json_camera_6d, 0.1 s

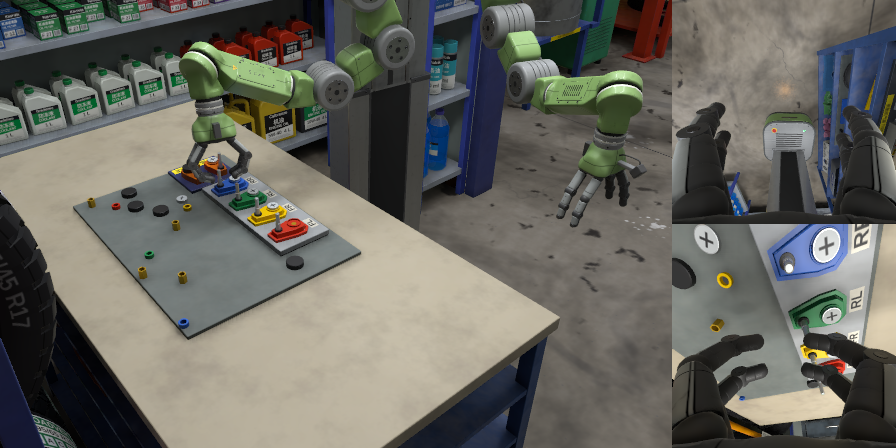R -252 -98 1459, 12 94 33, 93 -22 29, 38, tips 18 -27 131, 18 27 131, -18 26 131, -18 -26 131. L 544 -36 1388, 1 83 55, -86 30 -42, 126, tips 18 74 147, 18 -74 147, -18 -74 147, -18 74 147. Base. Camera 826, -1 -83 -55
{"right": {"position": [-0.252, -0.098, 1.459], "rotation": [-0.342, -0.276, 0.898, 0.932, -0.219, 0.288], "gripper": 0.038, "thumb": [0.018, -0.027, 0.131], "index": [0.018, 0.027, 0.131], "middle": [-0.018, 0.026, 0.131], "ring": [-0.018, -0.026, 0.131]}, "left": {"position": [0.544, -0.036, 1.388], "rotation": [0.514, 0.470, -0.718, -0.857, 0.296, -0.421], "gripper": 0.126, "thumb": [0.018, 0.074, 0.147], "index": [0.018, -0.074, 0.147], "middle": [-0.018, -0.074, 0.147], "ring": [-0.018, 0.074, 0.147]}, "base": [0.000, 0.000, 0.000]}

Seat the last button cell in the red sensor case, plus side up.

{"right": {"position": [-0.306, -0.086, 1.488], "rotation": [0.051, -0.341, 0.939, 0.999, 0.016, -0.049], "gripper": 0.038, "thumb": [0.018, -0.027, 0.131], "index": [0.018, 0.027, 0.131], "middle": [-0.018, 0.026, 0.131], "ring": [-0.018, -0.026, 0.131]}, "left": {"position": [0.544, -0.035, 1.390], "rotation": [0.514, 0.470, -0.717, -0.858, 0.296, -0.421], "gripper": 0.126, "thumb": [0.018, 0.074, 0.147], "index": [0.018, -0.074, 0.147], "middle": [-0.018, -0.074, 0.147], "ring": [-0.018, 0.074, 0.147]}, "base": [0.000, 0.000, 0.000]}
